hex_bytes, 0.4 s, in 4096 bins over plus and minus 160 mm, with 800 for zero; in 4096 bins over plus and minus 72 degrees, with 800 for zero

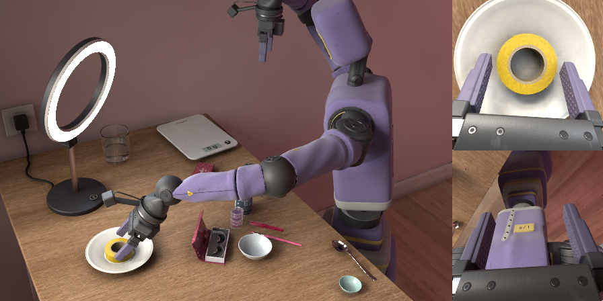R 124 538 1338, 0 100 0, 26 0 97, 68. L -201 821 896, -61 79 -7, -11 0 99, 68. Camera 859, 2 54 84, 100 -4 0

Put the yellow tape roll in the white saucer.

8008008008008008000008DE804502800800800000
